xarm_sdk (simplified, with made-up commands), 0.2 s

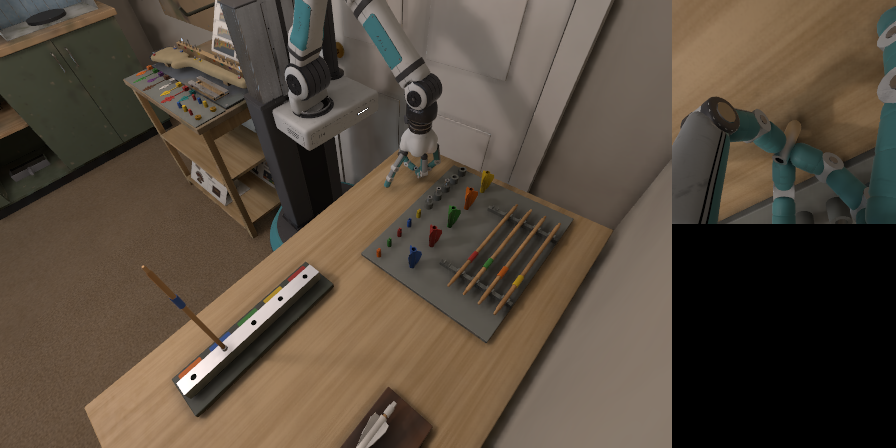R 486 54 21, 0 0 -100, 99 11 0, 9, tips 0 -12 133, 97 -31 141, 8 10 133, -8 11 133, -97 -31 141. Base. Camera 977 -563 718, -55 34 -76, 63 76 -11
arm.set_servo_cartesian([485.7, 53.6, 20.8, 179.9, 0.0, 96.4])
arm.set_gripper_position(49)
arm.move_thumb(0.0, -11.7, 132.8)
arm.move_index(97.0, -31.3, 141.0)
arm.move_middle(7.8, 10.3, 132.7)
arm.move_ring(-7.7, 10.6, 133.1)
arm.move_little(-97.0, -31.5, 141.1)
base.move(0.0, 0.0, 0.0)

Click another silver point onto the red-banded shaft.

arm.set_servo_cartesian([485.1, 53.1, 19.7, 180.0, 0.1, 96.4])
arm.set_gripper_position(51)
arm.move_thumb(0.0, -12.4, 132.7)
arm.move_index(96.7, -31.1, 141.2)
arm.move_middle(7.8, 11.3, 132.7)
arm.move_ring(-7.7, 10.5, 132.0)
arm.move_little(-97.0, -31.3, 141.2)
base.move(-0.1, 0.1, 0.0)
